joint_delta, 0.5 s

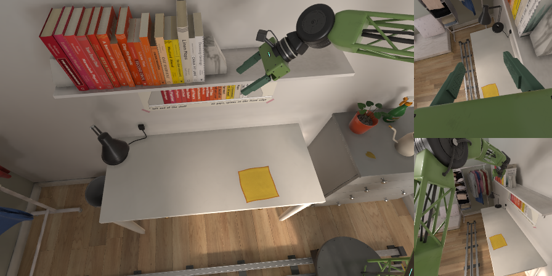R joints -3 30 75 42 48 115, 1020 163 1559, 49 52 -70, 72 -69 0, 82. Torso joints 845. Base. Camera 759 619 2093, 34 -37 -87, -75 -66 -2

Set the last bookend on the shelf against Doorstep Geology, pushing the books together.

R493488518499493503500 B500500500
